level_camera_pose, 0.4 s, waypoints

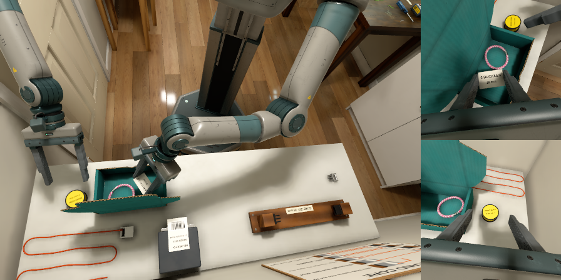R -332 691 153, 11 71 -70, -99 1 -14, 90. L -110 696 146, -39 87 -31, -62 1 79, 59. Base. Camera 782, 14 90 40, 99 -15 0
R417673288511571430401501486090 L473674286461587469438501579059 B500500500

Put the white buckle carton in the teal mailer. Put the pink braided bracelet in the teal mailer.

R417673288509571430401500487090 L471688284461587469438500579050
